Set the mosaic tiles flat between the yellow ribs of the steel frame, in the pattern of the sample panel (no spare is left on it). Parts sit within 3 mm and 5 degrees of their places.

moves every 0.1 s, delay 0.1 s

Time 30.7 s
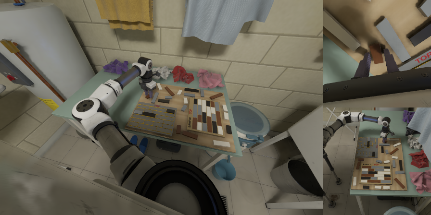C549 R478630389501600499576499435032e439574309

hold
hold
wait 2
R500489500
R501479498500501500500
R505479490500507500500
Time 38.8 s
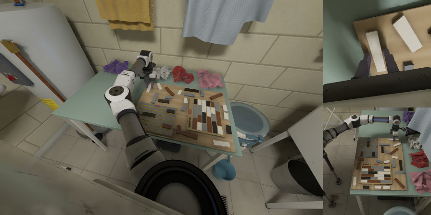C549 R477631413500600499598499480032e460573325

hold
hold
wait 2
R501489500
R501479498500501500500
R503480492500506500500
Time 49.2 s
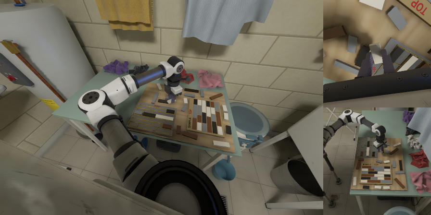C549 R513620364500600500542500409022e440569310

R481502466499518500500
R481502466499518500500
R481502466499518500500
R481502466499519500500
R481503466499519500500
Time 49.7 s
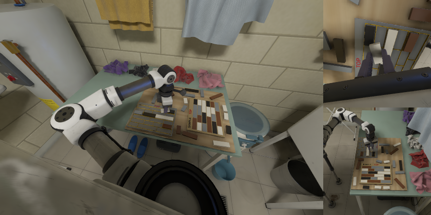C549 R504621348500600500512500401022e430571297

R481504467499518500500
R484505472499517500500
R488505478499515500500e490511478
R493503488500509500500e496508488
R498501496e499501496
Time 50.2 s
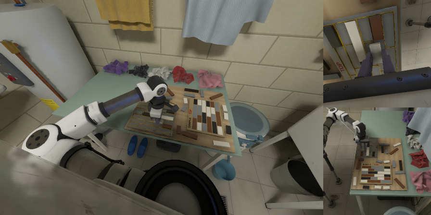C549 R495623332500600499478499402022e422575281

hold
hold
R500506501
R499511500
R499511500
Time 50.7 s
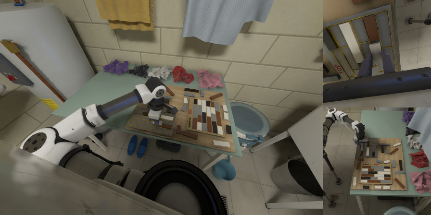C549 R495623331500600499476500403022e421576280

R500509500
R500506500
R500504500500500500510
hold
hold
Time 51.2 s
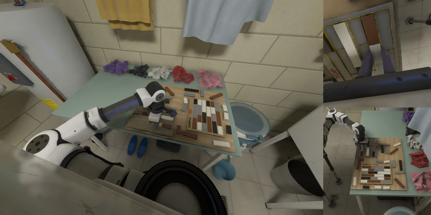C549 R494628331500600500476500403022e421578279

hold
hold
hold
R500493500
R500486501500499500500
R500486507500493500500
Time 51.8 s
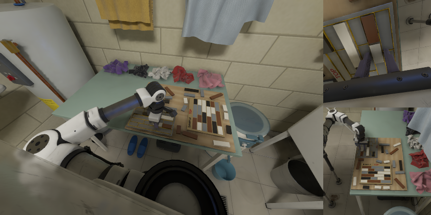C549 R494626331500600500476500403032e421576280

R499490513500487500500
R498494520500483500500
R498496524500481500500
R498497525500481500500
R498497525500482500500
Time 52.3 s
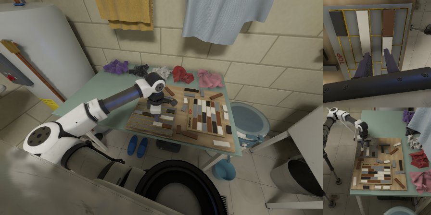C549 R494622340500600499504499400032e424573286

R498497525500481500500
R498498525501481500500
R498499525501482500500
R497499526500481500500
R497499526500481501500
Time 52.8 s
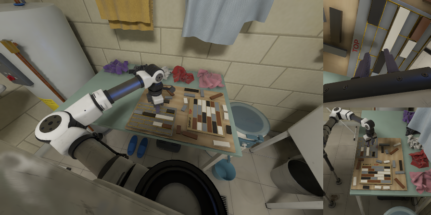C549 R493621353501600499535499406032e427571292

R498500525501482501500e508500513
R498500525501482500500e509503514
R498500525500481500500e510500515
R498501525500481500500
R497502525501481500500
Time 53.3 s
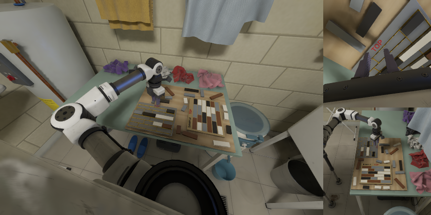C549 R491621368500600498569499427032e433571302

R497502525501481500500
R498502525500482500500
R498503526500482500500
R498504525501482500500
R498506521501482500500
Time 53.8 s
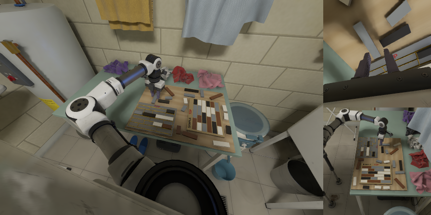C549 R490623382500600498590499456032e440570309

R499507516500484500500
R499504509500491500500
hold
hold
hold
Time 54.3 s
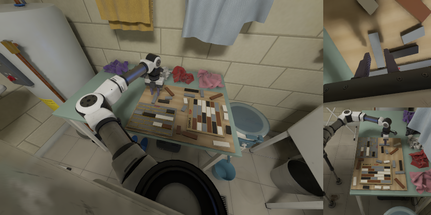C549 R489625387501600498596499473032e442571312

R500509499
R501516499
R500515499
R500509500
R500504500
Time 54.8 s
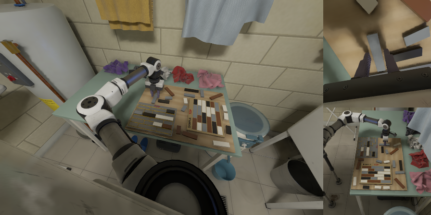C549 R489630387501600498596499473032e442574311

hold
hold
R500500500500500500468
hold
hold
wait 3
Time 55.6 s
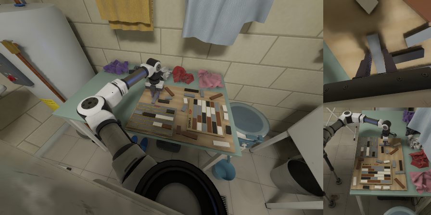C549 R489631387501600499596499473023e442574311

hold
hold
R500490500
R501480499500501500500
R501480497501507500500
R501487493500513500500
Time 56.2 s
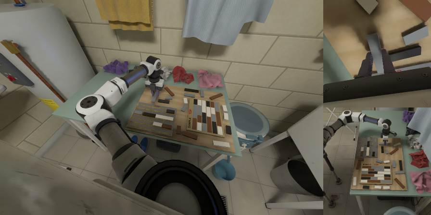C549 R490626387501600499596499471022e441571311

R502491490500517500500
R503493488500518500500
R503495487500518500500
R503496487500519500500
R502497487500519500500
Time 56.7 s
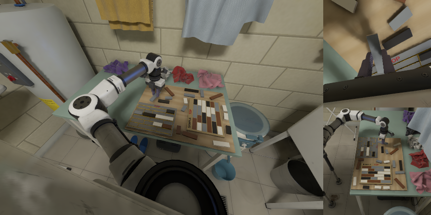C549 R491622382500600499583499445022e439569308

R502498487499519500500
R503499487499519500500e495504494
R503499487500518500500
R503499487500518500500
R503499487500519500500
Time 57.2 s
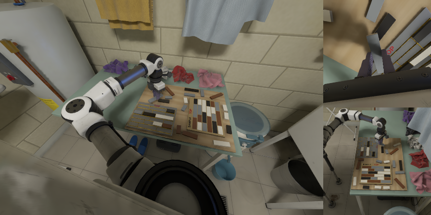C549 R492619374500600499558499419022e436569305

R503501487499519500500
R503501487499518500500
R503501487500518500500
R503502487500519500500
R503502487500519500500
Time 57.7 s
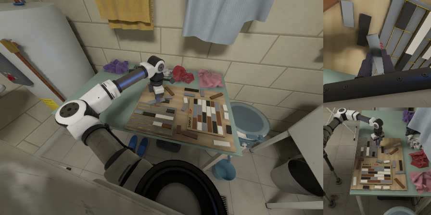C549 R494620367500600499523499403022e433570301

R503502487499518500500
R503502487499518500500
R502503488500519500500
R502505490500518500500
R502505492500515500500
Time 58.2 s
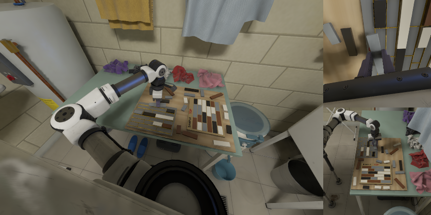C549 R495621360500600499491499400022e431571298

R501503495500509500500
hold
hold
hold
R500506500
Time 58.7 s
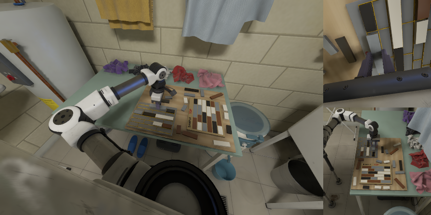C549 R496622358500600499476499403022e430572297

R500511500
R500511500
R499508500
R499506500
R500504500500500500510
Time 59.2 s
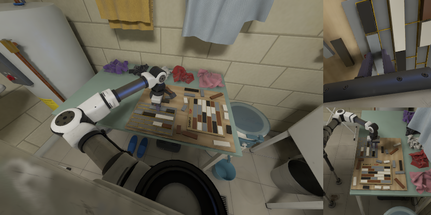C549 R496627358500600499476499403022e430574297

hold
hold
hold
hold
hold
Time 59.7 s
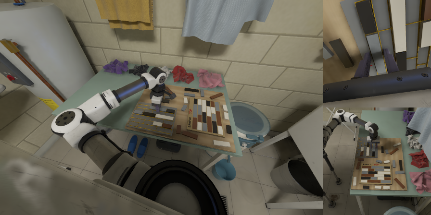C549 R496628358500600499476499403032e430575297

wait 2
R500493500
R501486502
R503484511
R506488521500499500500
R510494531500498500500e518499524
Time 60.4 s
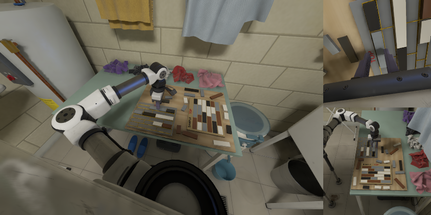C549 R497622361500600499477499403032e431572299

R512499537
R511505534500499500500
R508508526501498500500
R504506514
R501502505
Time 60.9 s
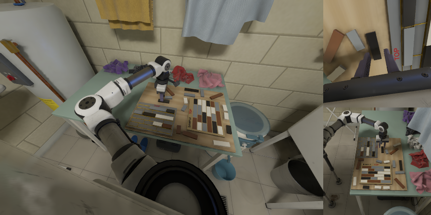C549 R502624377500600499480499402032e441572311

hold
hold
R498508500
R497516500
R498515500
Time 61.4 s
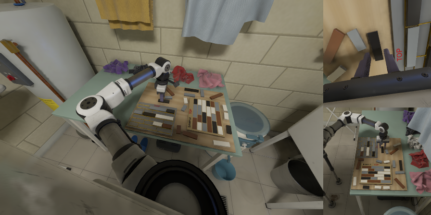C549 R501628378500600499480499402032e441574311

R500509500
R500504500
hold
hold
R500500500500500500468
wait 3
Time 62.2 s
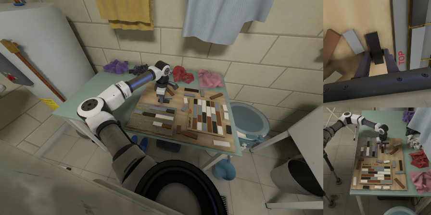C549 R501630378500600499480499402032e441576311

hold
hold
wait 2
R500490500
R499480498
R491479491
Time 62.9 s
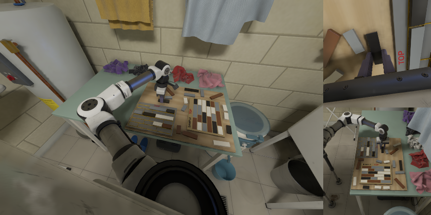C549 R501628378500600499480499402022e441575311

R482484482500501500500
R474489473
R469492468
R466495466499501500500
R466497465e476505461
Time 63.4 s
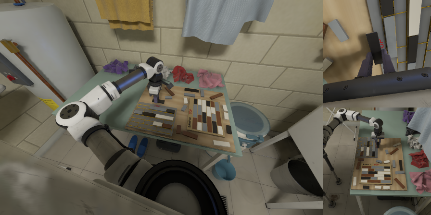C549 R490620367500600500479500402022e432571299

R466500465
R466502465499501500500
R466503465
R467504466500501500500
R472506471
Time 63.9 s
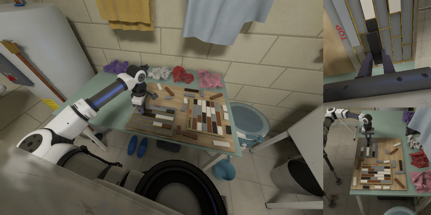C549 R472621348501600500477500403022e420574276

R478507478
R488504488
R496501496
R500500500
hold
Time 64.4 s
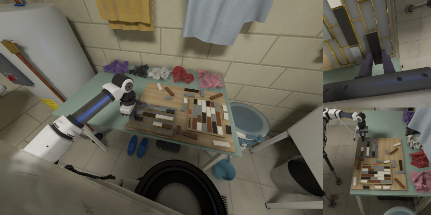C549 R462623338501600500477500403022e416576262

R500501500
R500505500
R500510500
R501511501
R501509500
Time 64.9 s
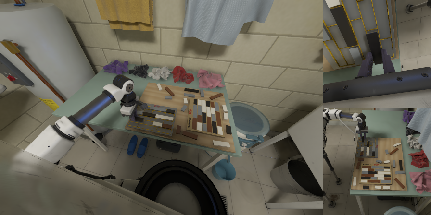C549 R462625338501600500477500403022e416577262

R500507500
R499504500500500500510
hold
R500500500
hold
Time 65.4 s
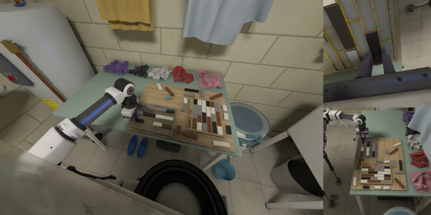C549 R462628338501600500477500403027e416579261

hold
hold
R500492500
R502485502
R510485509500499500500
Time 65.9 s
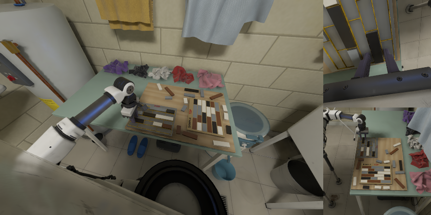C549 R462626338501600500477500403032e416578261

R519490518500497500500
R528493527500496500500
R534494532500496500500
R537496535500496500500
R537497535500496500500e522498549
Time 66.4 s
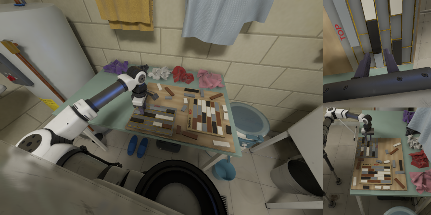C549 R478621353500600499483499401032e423573283

R537498535500496500500
R537499535500496500500
R537501535501496500500
R537502535501496500500
R536504535501496500500
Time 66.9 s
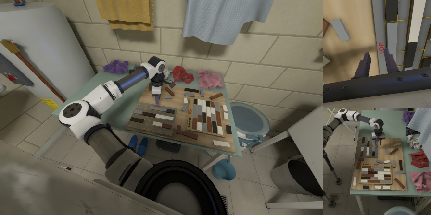C549 R496621370500600498490498400032e434571303

R535505534501496500500
R530507529501496500500
R523508523501497500500
R513506512500498499500
R504502504
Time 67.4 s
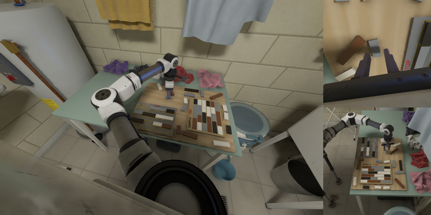C549 R512624386500600498497498400032e451571319

R500500501501500500500
hold
R500502500
R499508500
R499515500
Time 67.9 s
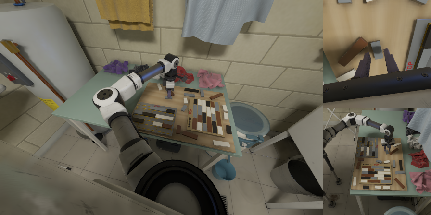C549 R512626386500600499497499400032e452572320

R500515500
R500510499
hold
R500501500
hold
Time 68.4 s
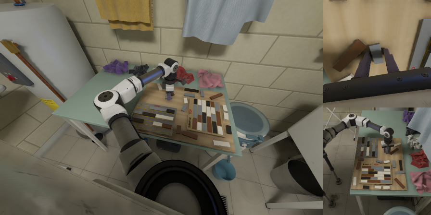C549 R512630386500600499497499400032e452575320

hold
R500500500500500500468
hold
hold
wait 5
R500489500
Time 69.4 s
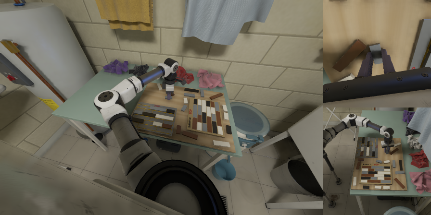C549 R512630386500600499497499400022e452575320

R499479498
R493479488500502500500
R486484476500503500500
R479488466500504500500e471498474
R475492458499505500500e467501468
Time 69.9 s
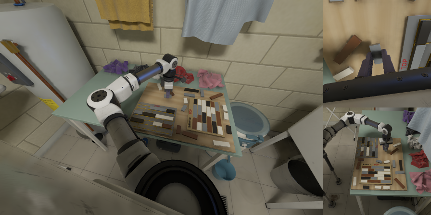C549 R509622381500600500495500400022e447571316

R473496454499505500500e466502463
R472498453499505500500e468503461
R472500454499505500500
R473501454499505500500
R473504453499505500500
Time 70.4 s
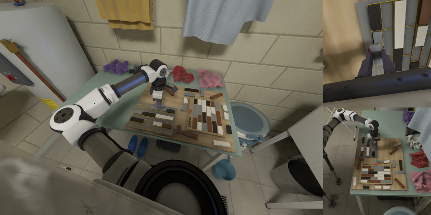C549 R495619357500600500485500401022e429572296

R473505455499505500500
R477506462499505500500
R483507471499504500500
R490505483
hold
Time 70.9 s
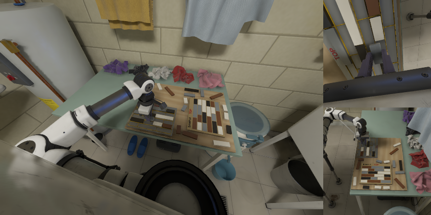C549 R482622334501600500476500403022e418575271

hold
hold
R500506500
R500511500
R500512500
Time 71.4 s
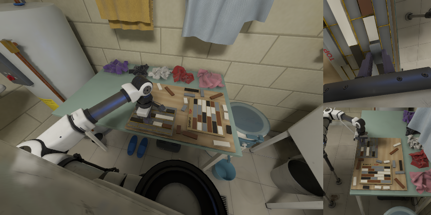C549 R482623334500600499476499403022e418575271

R500509501
R500506501
R500504500500501500510
hold
hold
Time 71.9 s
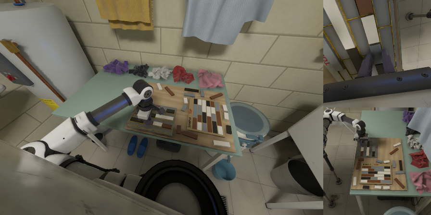C549 R482628334500600499476499403022e418578271

hold
hold
hold
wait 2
R500492500
R503485499500500500496
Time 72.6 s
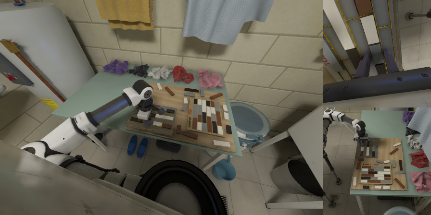C549 R482628334500600499476499403032e418578271

R514485496500501500500
R527487491500502500500
R539490487500503500500e508495525
R548493484500503500500e511497533
R552496483500503500500e517494540
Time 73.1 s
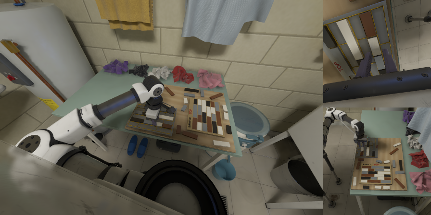C549 R498620328500600500472500404028e422574282

R552498482500503500500
R552500482500503499500
R552502483500504499500
R552504483499504499500
R551505483499503499500
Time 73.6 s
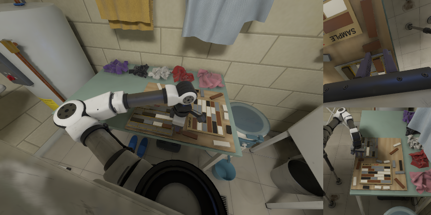C549 R523620320500600500466500406028e433569301

R543508485500503500500
R533509489500503500500
R518506494
hold
hold
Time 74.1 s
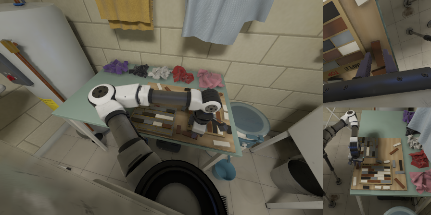C549 R541624314499600499462499407028e451567319

hold
R500508500
R500516500
R499515500
R499509501
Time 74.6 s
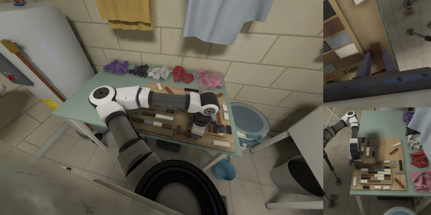C549 R540628314500600499462499407028e450570319

R500504501
hold
hold
hold
R500500500500500500472
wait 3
